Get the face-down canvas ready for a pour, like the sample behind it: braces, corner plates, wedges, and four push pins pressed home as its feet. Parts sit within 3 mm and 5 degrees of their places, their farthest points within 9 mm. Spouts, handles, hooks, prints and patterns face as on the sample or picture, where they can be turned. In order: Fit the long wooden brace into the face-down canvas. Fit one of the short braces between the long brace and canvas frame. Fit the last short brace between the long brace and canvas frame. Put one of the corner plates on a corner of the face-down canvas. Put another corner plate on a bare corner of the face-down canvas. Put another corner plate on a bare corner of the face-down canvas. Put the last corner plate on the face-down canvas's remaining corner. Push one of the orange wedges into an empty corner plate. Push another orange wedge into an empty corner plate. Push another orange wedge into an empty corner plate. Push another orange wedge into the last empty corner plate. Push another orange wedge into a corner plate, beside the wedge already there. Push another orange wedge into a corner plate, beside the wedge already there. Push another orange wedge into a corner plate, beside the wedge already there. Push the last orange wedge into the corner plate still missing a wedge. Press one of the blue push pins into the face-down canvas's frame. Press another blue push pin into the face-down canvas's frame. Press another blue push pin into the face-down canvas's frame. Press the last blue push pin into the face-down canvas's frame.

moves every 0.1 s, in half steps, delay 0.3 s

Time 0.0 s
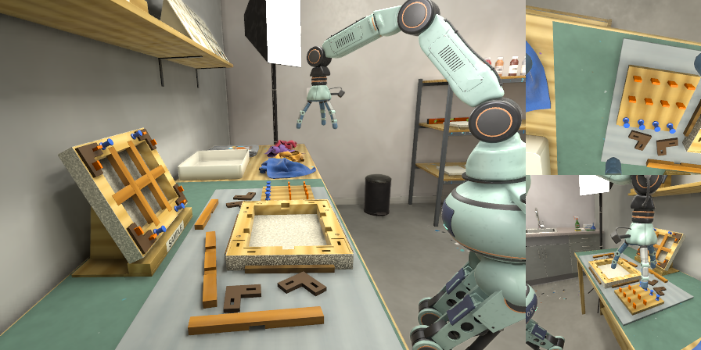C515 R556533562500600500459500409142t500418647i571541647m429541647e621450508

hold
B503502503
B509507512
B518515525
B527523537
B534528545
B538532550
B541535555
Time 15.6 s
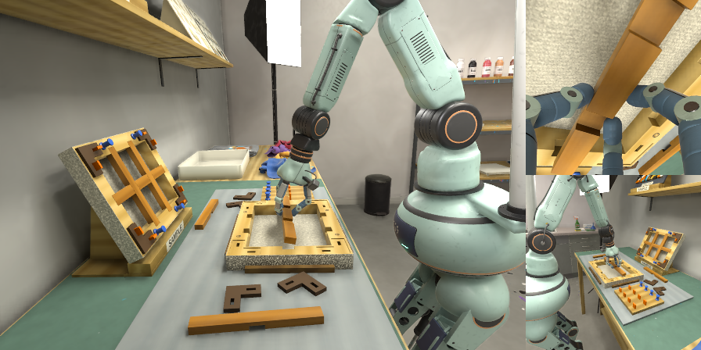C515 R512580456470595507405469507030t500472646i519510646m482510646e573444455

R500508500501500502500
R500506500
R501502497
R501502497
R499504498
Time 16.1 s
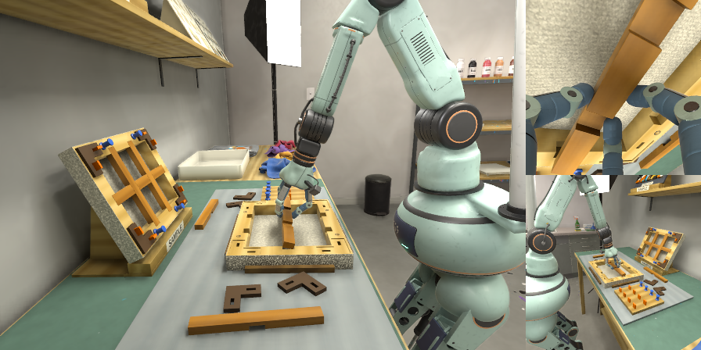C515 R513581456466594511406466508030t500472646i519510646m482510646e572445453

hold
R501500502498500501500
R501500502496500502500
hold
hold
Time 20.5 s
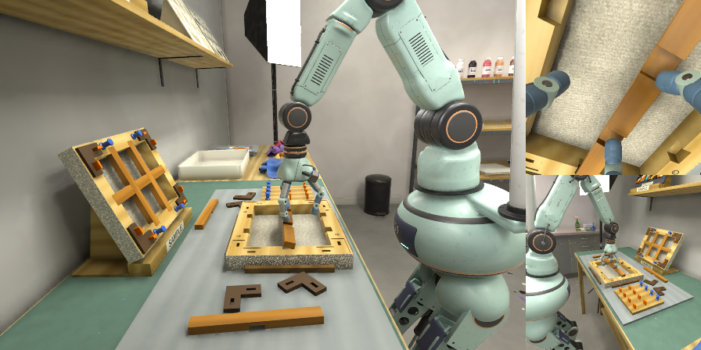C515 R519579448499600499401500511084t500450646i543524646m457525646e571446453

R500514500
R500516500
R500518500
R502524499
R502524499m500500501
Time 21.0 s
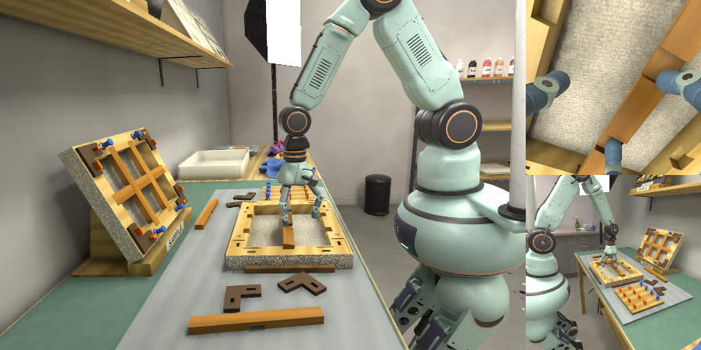C515 R519581448499600500401499511084t500450646i544525646m457525646e568448453

R502522499
R502516499
R502508499
R503496501m501499501
R500480500
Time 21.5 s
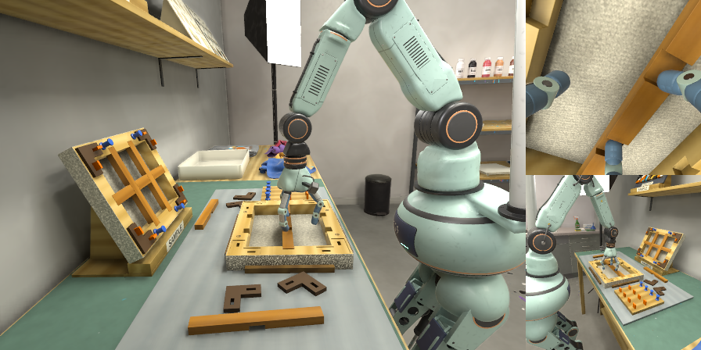C515 R519585448499600500401499511085t500450646i544525646m456525646e566449453

R498468501
R500466500
R500480500
hold
R500500500
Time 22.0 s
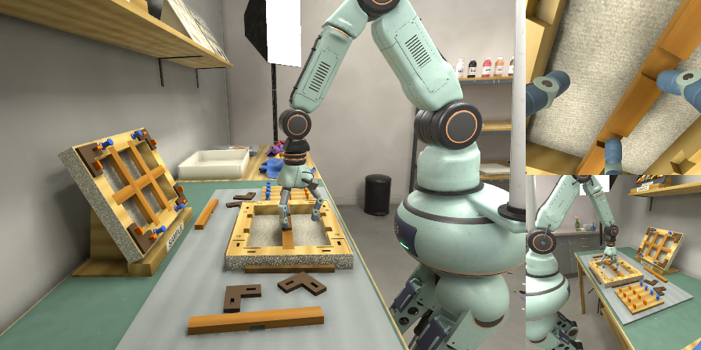C515 R519581448499600500401499511084t500450646i543525646m457525647e570447453

hold
R499498498502500499500t500506500i495497500m505497500
R497488488502504499500t500512500i489494500m510494500
R494480474500512500500t500512500m510494499
R487480449500526500500t500512500i490494500m511494499
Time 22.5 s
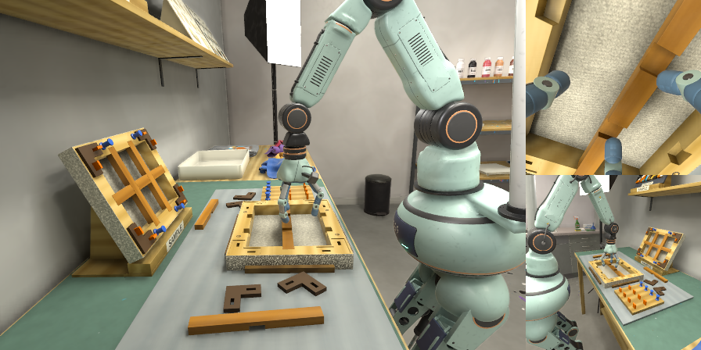C515 R519579448500600500401500511083t500450646i543525646m457525647e570446453

R480482419500540500500t500504499i494497499m506497499
R476488401500548500500t500517495i479488492m521488492
R475494395500552500500t500504499i495497499m504497499
R474498393498554501500t500515496i483490494m516491494
R473502395498552501500t500494503i508504504m492505504
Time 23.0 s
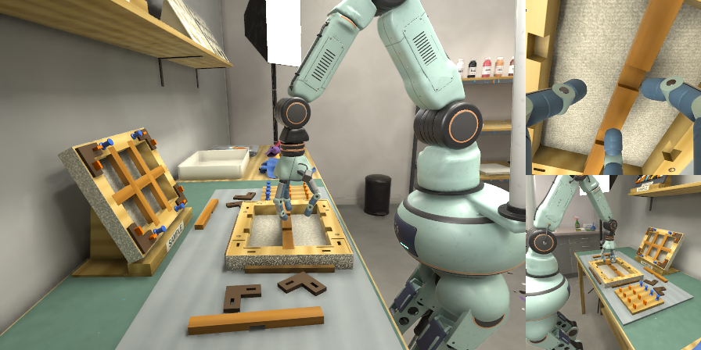C515 R517575437500600500404500529054t500466646i530518646m470517646e572446449

R473504394498552501500
R474506391498554501500
R474508393498552501500
R474512393500552500500
R474516397500552500500
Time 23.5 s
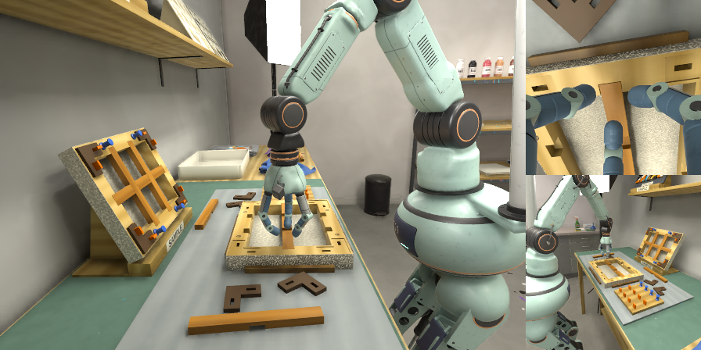C515 R510574408500600501429499571039t500471646i523513645m477514645e566452436

R475520399498552501500
R476524405498548501500
R478530415498542501500
R486534442499528503500
R494532472499514503500
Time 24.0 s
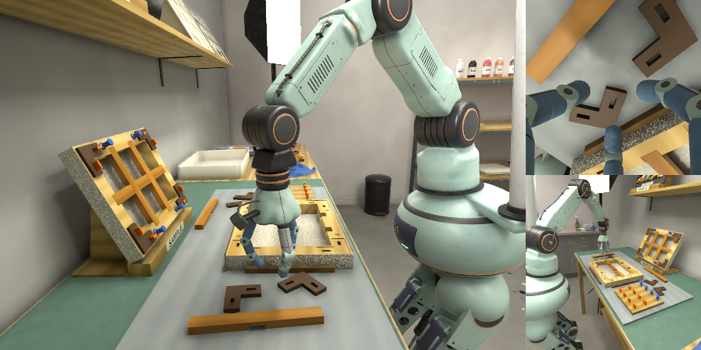C515 R503578379500600501472499596048t500468647i528515647m473516647e559464420

R498520492
hold
hold
hold
R500512500
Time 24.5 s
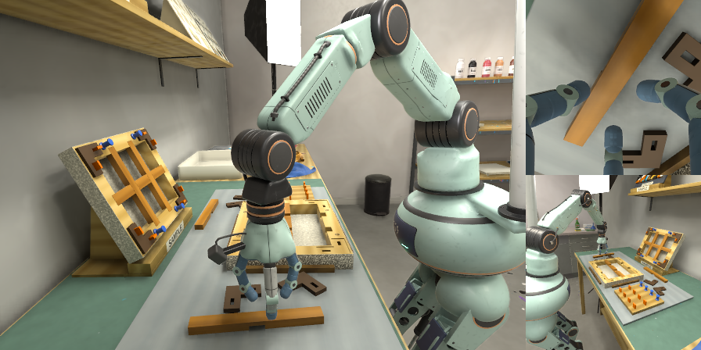C515 R499585365500600500494500600048t500468647i528515647m473516647e555475412

R500526500
R501532502
R500528500
R500518500
hold
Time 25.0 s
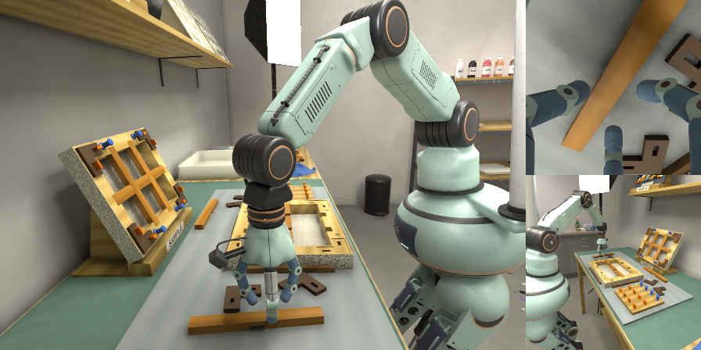C515 R499588366500600500494500600048t500468647i528515647m473516647e554476411

hold
hold
Rt500505500i492496500m508495500
hold
hold
Rt500502500
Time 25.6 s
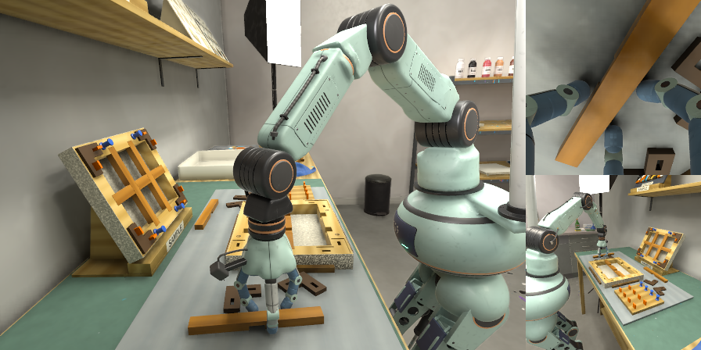C515 R499592366500600500494500600047t500469647i527515647m473516647e553478410

Rt500503500i498498500m503498500
Rt500504499i497497500
Rt500505498i497497499m503497499
Rt500506497i497496498
Rm502496498
Rt500506497i498496497m502496497
hold
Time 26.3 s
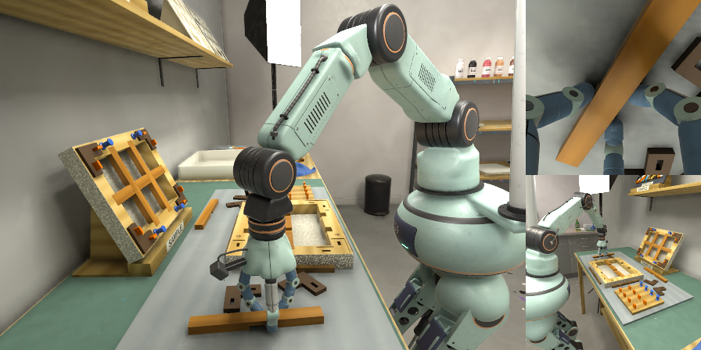C515 R499592366500600500494500600033t500473647i520512647m481512647e553478411

hold
R500484500
R503466505
R507452525502500499500
R513446551506502499500
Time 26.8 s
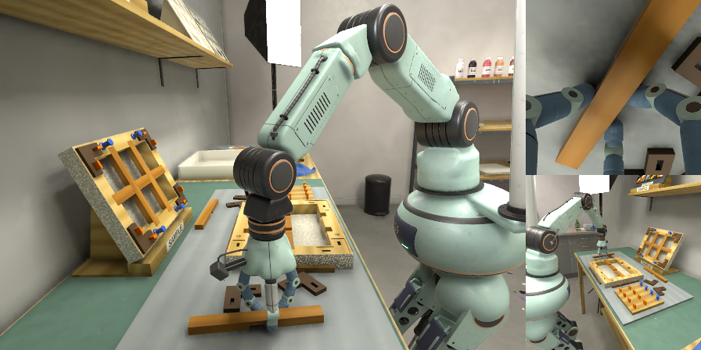C515 R499592366500600500494500600032t500473646i519511645m481511645e553478410

R519452575508504498500
R524462590510504498500
R526472598511504499500
R529480599511506499500
R528484602513506499500
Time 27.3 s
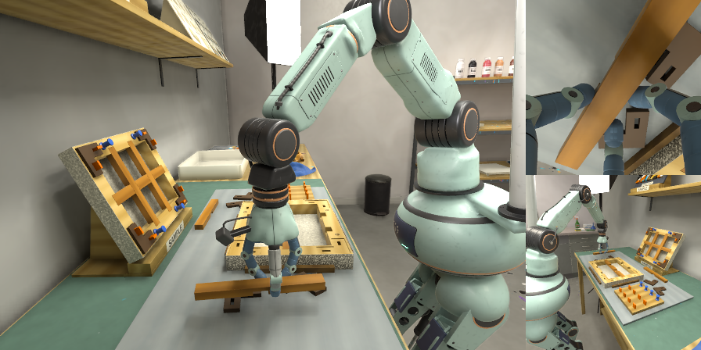C515 R503579379500600504496496600032t500473646i519511645m481511645e559464420

R528486604513504499500
R528490602513504500500
R528494602513506500500
R528498602513506499500
R528504602511504499500
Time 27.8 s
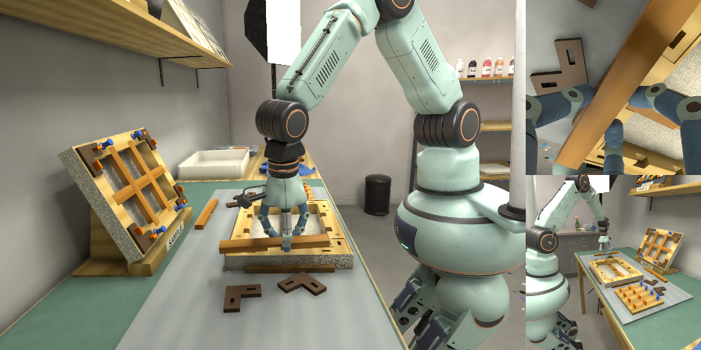C515 R510575404501599513500487599032t500473646i519511645m481511645e564455430

R524510590511504499500
R519514570509504500500
R511520543507502501500
R505524520
R501516506
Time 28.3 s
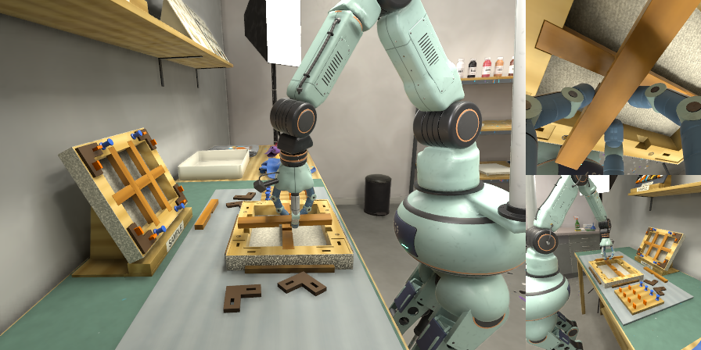C515 R518575433502597523505477597032t500473646i519511645m481511645e569449441

hold
hold
hold
R502502499
R502506499499500498500
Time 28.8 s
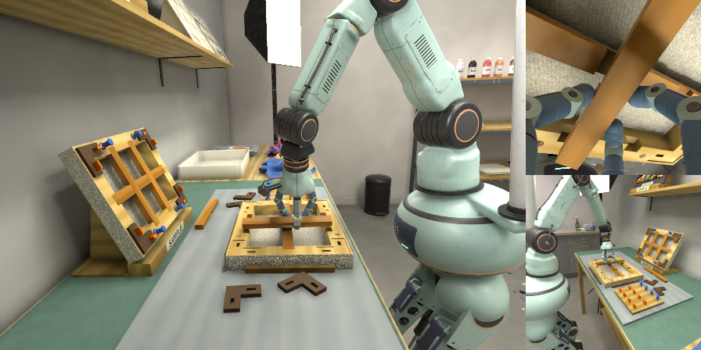C515 R519579438501597526505474596032t500473646i519511645m481511645e567450441

R503508496
R501508497
R502508499
R500508500499500498500
hold
R498502501
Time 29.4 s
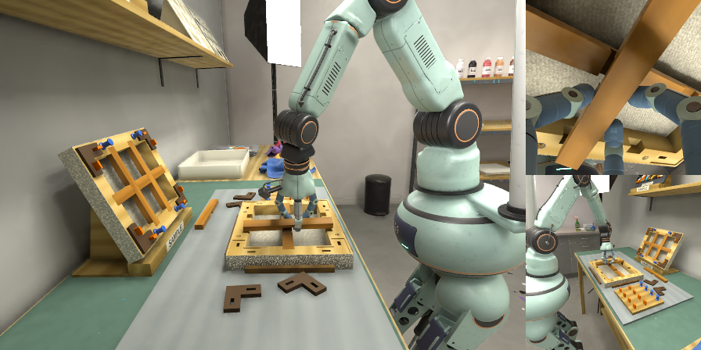C515 R519581437502597525505475597032t500473646i519511645m481511645e566451441

R496502502
hold
R499502498499500503500
R501502497500500504500
R502500499500500504500
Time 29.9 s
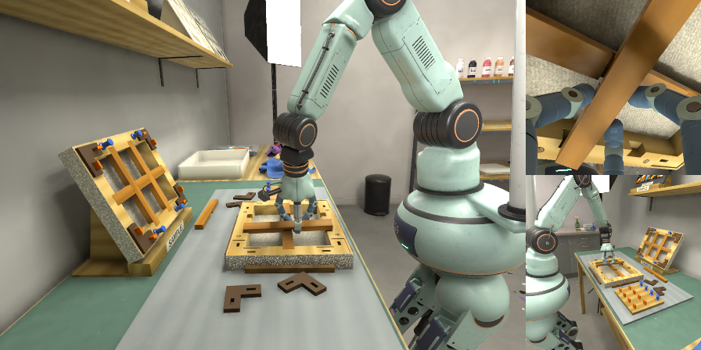C515 R519582437503597525505475597032t500473646i519511645m481511645e565452441

hold
hold
R500500500501500502500
R500502500500500504500
hold
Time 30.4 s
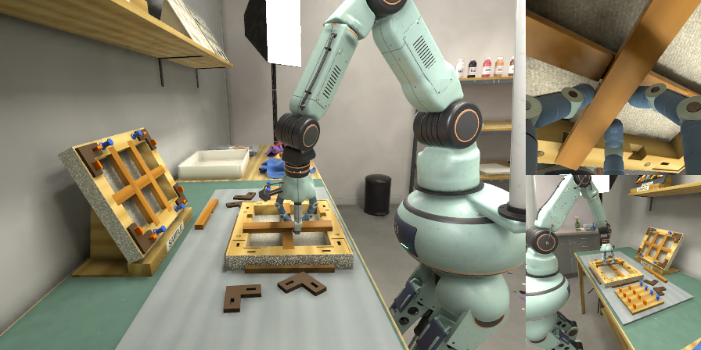C515 R519582437500597525506475597032t500473646i519512645m481511645e565451441

R500500500
hold
hold
R500498500501500497500
R500498500500500496500
hold
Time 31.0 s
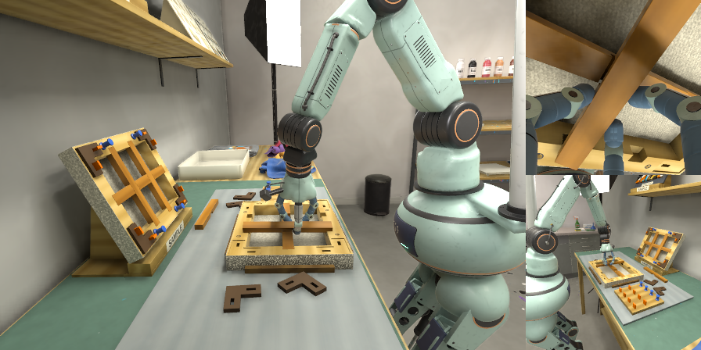C515 R519583437498597525506475597032t500473646i519511645m481511645e566451441

hold
Rt500500501i501500501m499500501
Rt500500501i500500501m500500501
Rt500499500i501500500m499500500
Rt500498499i503501499m498501499
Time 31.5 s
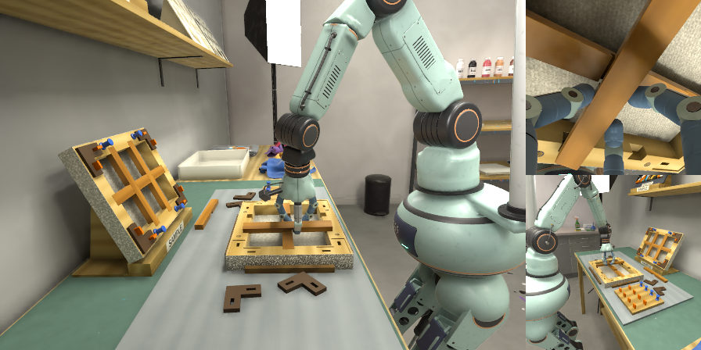C515 R519582437500597525506475597032t500473646i519511645m481511645e565451441

Rt500496499i505502499m496502499
Rt500484500i519510501m483509501
Rt500483500i519510501m481510501
Rt500488500m485508501
hold
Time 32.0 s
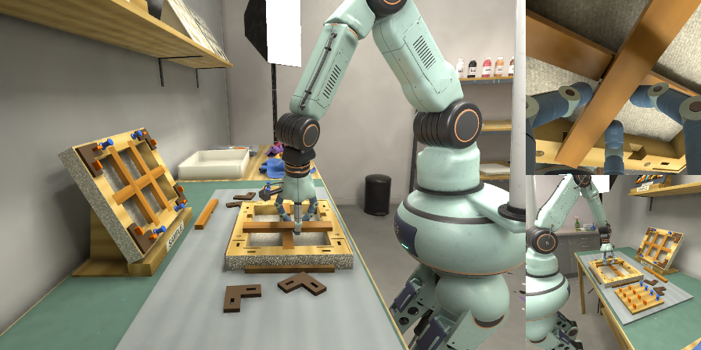C515 R519582437500597525506475597038t500470646i522513645m479513645e565451441

hold
Rm498501500
R500498500
R500496500
R500488500494500501500
R498480501489500501500
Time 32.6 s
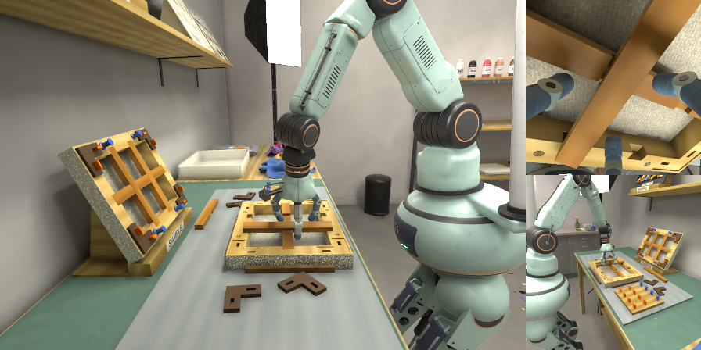C515 R519582437500597525506475597077t500454646i540523646m460523647e565451441

R494476496485500500500
R486478489480500500500
R480488481478500499500
R473496475478500499500
R477502480483500501500
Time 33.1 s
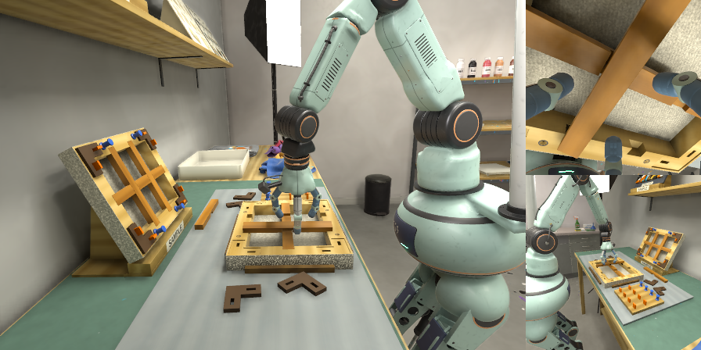C515 R518578436500599516506484599077t500454646i540523646m460523647e569448445

R482502484487500501500
hold
hold
hold
hold
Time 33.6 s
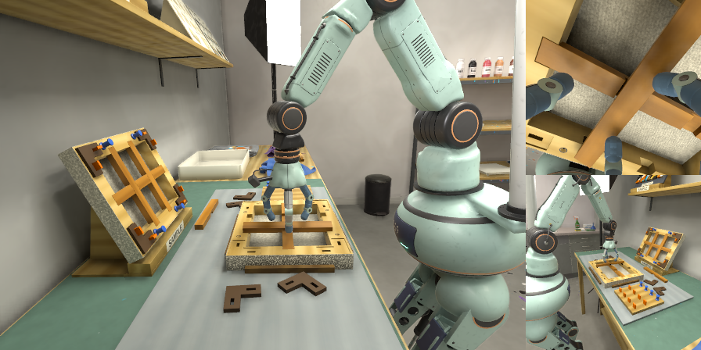C515 R513577431500600501506500600077t500454646i540523646m460523647e567449446

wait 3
R500506500
R500510500
R500510500
R500506500
R502508499
R502514499i501501501
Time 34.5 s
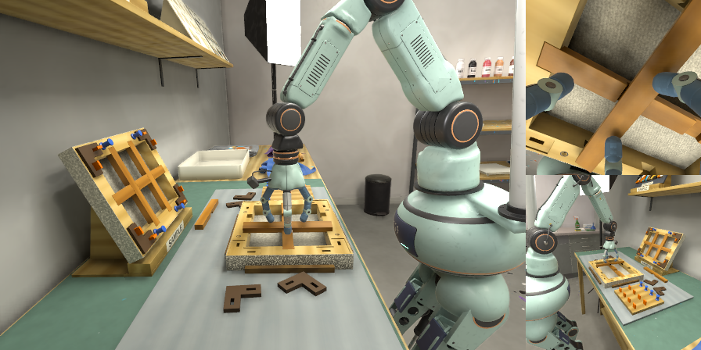C515 R512578431499600500506500600077t500454646i540523646m460523647e567449446

R500518500
R500518500
R500522500
R500526500
R500524500i500499500
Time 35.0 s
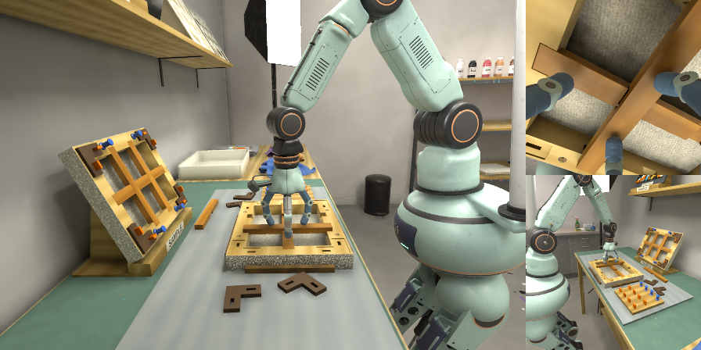C515 R512581431499600500506500600079t500454646i541524647m459524646e565451445

R502524499m500499501
R502524499
R502522499t500499501
R502510499
R502494499i500499502m501498502
